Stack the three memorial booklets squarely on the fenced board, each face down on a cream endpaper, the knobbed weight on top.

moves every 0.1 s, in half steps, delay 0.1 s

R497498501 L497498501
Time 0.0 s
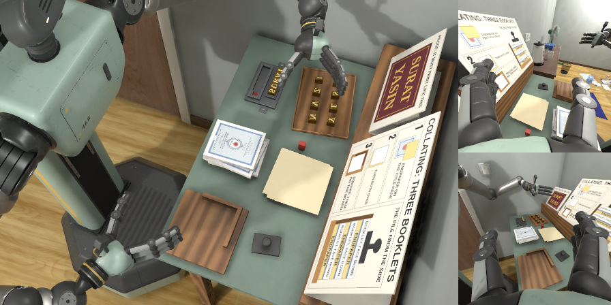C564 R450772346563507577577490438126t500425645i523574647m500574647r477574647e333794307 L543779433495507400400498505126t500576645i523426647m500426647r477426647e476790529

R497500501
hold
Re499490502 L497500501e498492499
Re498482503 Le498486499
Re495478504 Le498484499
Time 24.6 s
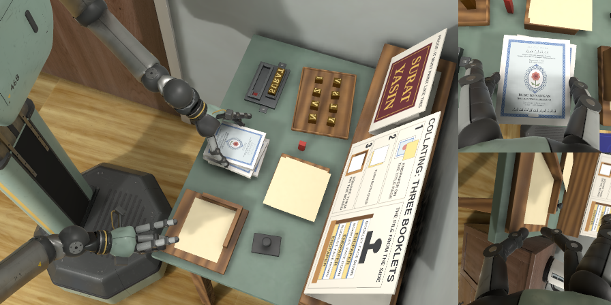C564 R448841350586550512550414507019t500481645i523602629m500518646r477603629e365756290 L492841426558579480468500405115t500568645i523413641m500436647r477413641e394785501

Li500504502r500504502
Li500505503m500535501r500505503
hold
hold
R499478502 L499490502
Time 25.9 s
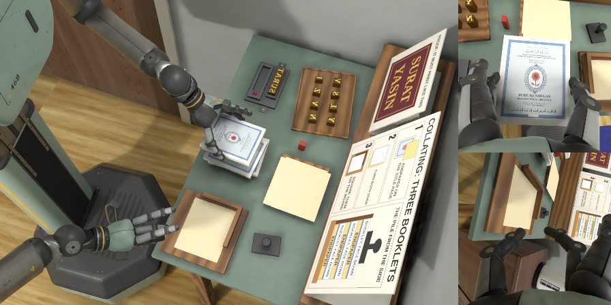C564 R450825353584548524548412508034t500473645i523602629m500525647r477603629e363744283 L491828424558576471459496409115t500568645i523419644m500436647r477419644e391784502

R508470513530494506500t500488500m500511500 L486458485506554480500e522484539
R510472514530494509500t500488500m500511500 L485462483511562473500e535476548
R510472514534494511500t500487500m500512500 L485462483511568466500e542470555
R510474514536494515500t500487500m500512500 L482466480512572462500e545468555
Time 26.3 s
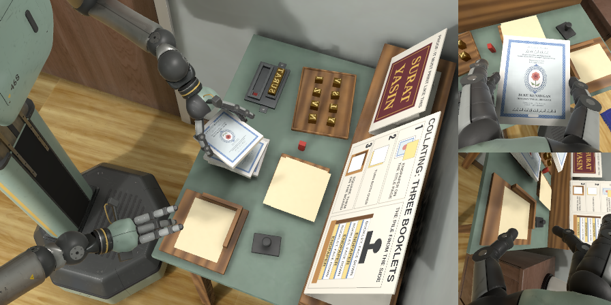C564 R451819356580545538552415492062t500460645i523602629m500539647r477603629e363737280 L488818420554570452429508430115t500568645i523419644m500436647r477419644e394781510

R509478516535492516500t500487500m500512500 L482468480510572456500e547468549
R510478514536492518500t500488500m500511500 L483470479511574449500e544466545
R511480512537494520500t500487500m500511500 L484474477510576444500
R513484513536494522500t500488500m500511500 L484476477507576437500
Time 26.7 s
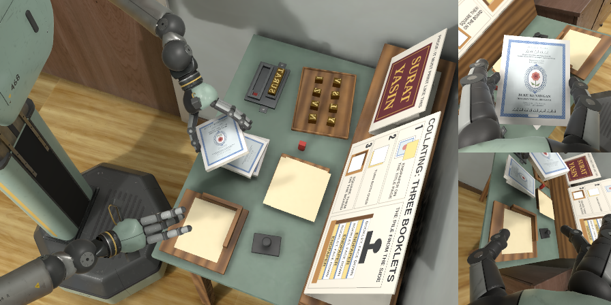C564 R454814359573542554563427473091t500445645i523603629m500554647r477603629e364733278 L485811415543559432411540479115t500568645i523419644m500436647r477419644e403774521

R511486515535492524500t500491500m500511500 L485480480503574435500
R510486517534492525500t500488499m500511499 L483482479501572431500
R509490516531492529500t500489499m500509499 L484482477496570427500
R513492513529492529500m500506500 L485486475493568425500
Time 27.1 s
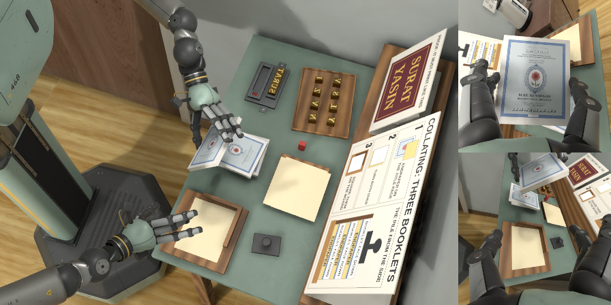C564 R456810363562538569576449460118t500433645i523603629m500568647r477603629e367732278 L481806409525547415443578526115t500568645i523419644m500436647r477419644e412768526

R510494514529492529500t500496500e535502505 L485488475490566423500
R510496514527494531500e533504505 L484492477486562421500
R510498514525494531500 L486494478481556422500
R508498513521492529500 L486496478479552425500
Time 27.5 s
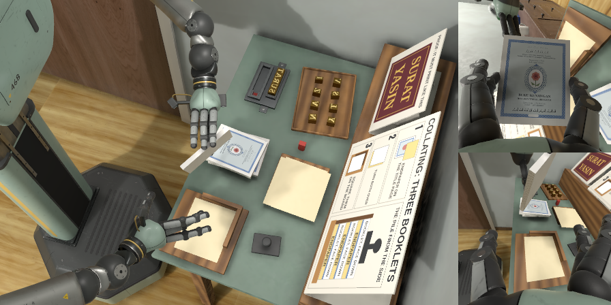C564 R459809366549535580587478456126t500424645i523603629m500575647r477603629e373733278 L477804403502533406512594533115t500568645i523419644m500436647r477419644e423765524

R507498512519494530500 L486498478478548427500
R508498510515494527500 L487498479474544431500
R507498512514494526500 L487498479471542432500
R506498509513496523500 L488500482472536438500
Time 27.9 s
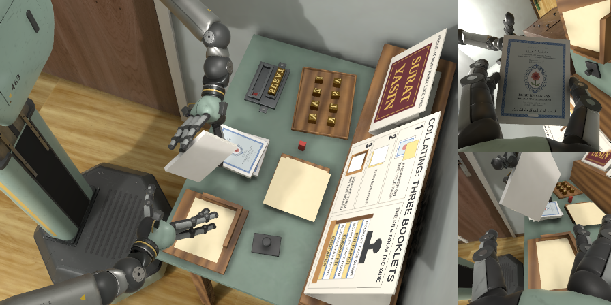C564 R460809369537533587591505460126t500424645i523603629m500574647r477603629e379735280 L474803398481521404568573503115t500568645i523419644m500436647r477419644e435762517

R504498508511496520500 L489500485472532442500
R501498506505498513500 L490498486472528449500
L492498487476524457500
L493498493488514475500
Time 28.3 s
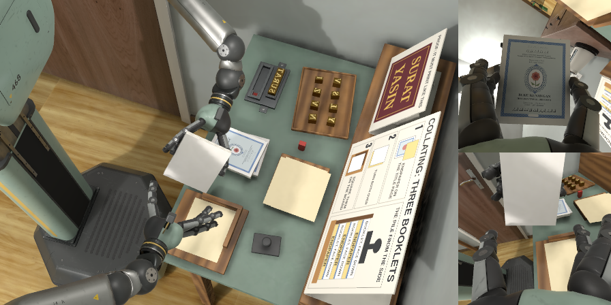C564 R462809370529531590590522463126t500424645i523603629m500574647r477603629e383736282 L472803394465514408590533471115t500568645i523419644m500436647r477419644e446759509

L496498499496504492500
hold
hold
hold
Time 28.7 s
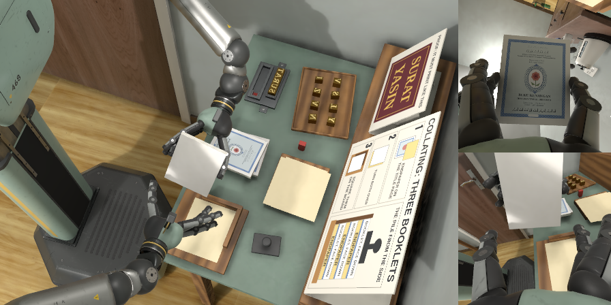C564 R462809370529531590590522463126t500424645i523603629m500574647r477603629e383736282 L471804393460513409591522464115t500568645i523419644m500436647r477419644e449757507

hold
hold
R506504523
R511510544500502500500
R513512545e528518516
